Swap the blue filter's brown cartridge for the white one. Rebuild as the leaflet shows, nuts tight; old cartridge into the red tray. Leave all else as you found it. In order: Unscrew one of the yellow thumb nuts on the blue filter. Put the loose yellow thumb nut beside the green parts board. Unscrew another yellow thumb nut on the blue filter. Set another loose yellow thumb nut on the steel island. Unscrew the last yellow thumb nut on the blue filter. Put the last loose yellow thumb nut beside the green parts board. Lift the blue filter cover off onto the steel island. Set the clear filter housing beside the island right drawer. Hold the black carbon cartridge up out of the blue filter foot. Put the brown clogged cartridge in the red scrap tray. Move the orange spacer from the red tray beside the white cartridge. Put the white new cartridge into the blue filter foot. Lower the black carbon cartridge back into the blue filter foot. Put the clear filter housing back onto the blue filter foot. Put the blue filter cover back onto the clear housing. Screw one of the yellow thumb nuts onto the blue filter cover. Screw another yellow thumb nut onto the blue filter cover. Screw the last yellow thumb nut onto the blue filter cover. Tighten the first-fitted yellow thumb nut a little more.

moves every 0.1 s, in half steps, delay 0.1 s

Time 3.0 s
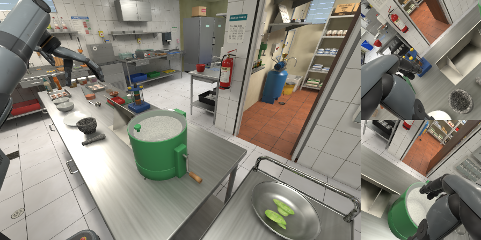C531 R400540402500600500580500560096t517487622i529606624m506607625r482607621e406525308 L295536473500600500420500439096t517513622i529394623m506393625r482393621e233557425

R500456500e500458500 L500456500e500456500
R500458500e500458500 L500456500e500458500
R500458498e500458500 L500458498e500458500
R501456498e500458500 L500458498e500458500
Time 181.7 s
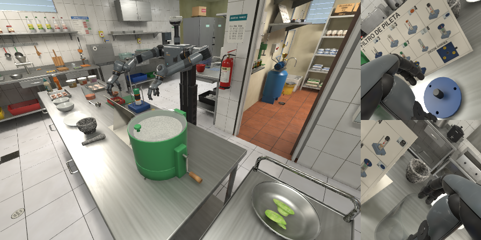C531 R356604554501600499436500424078t516498624i528592625m506592625r486542557e383560664 L441616537500600500557500582069t517496623i527411625m506411624r487460567e544541560

R510382506502564501500
R510380506502564500500
R510382506502564500500
R518390514502566500500
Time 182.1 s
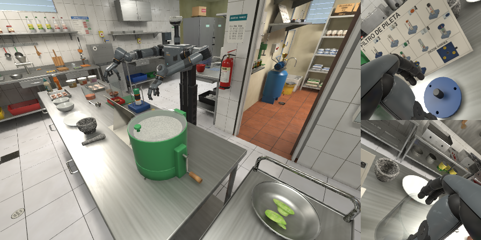C531 R357582555501600499410500457078t516498624i528592625m506592625r486542557e386552658 L441616537500600500557500582069t517496623i527411625m506411624r487460567e544541560

R533406525502568500500
R554434545502568501500e529462475
R571462559502566501500e510478491
R574482561502558500500e496450511
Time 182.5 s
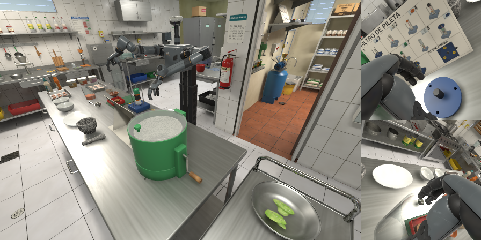C531 R368564564500600499401500512078t516498624i528592625m506592624r486542557e394541650 L441616537500600500557500582069t517496623i527411625m506411624r487460567e544541560

R571494559504552499500e498408525
R568500562504550499500e510390524 L500498500
R573500565503552497500e523396521
R565500559503548497500e530418514
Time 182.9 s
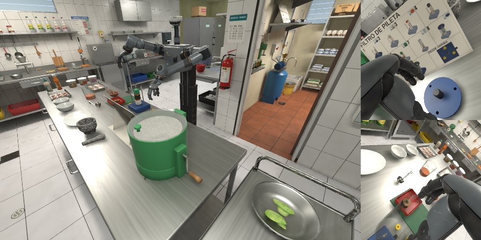C531 R384563577499600499413500548078t516498624i528592625m506592624r486542557e395520655 L441616537500600500557500582069t517496623i527411625m506411624r487460567e544541560

R544508539503538497500e525454502
R521512520503524497500e516484496
R506510507
R499502502502502500500
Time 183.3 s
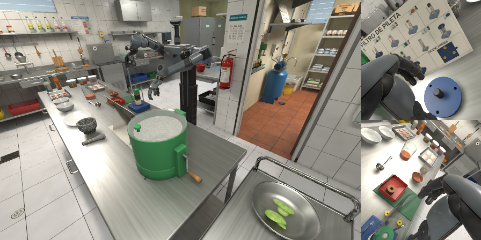C531 R390565582500600500423500564078t516498624i528592625m506592624r486542557e399514656 L441616537500600500557500582069t517496623i527411625m506411624r487460567e544541560

hold
hold
hold
hold
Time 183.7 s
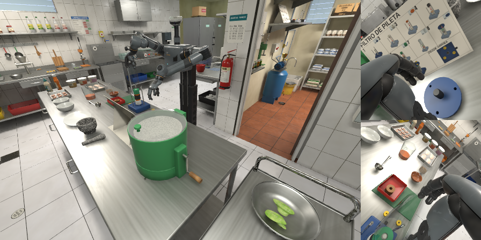C531 R390565582500600500424500564078t516498624i528592625m506592624r486542557e399514656 L441616537500600500557500582069t517496623i527411625m506411624r487460567e544541560

R502500500
hold
hold
hold
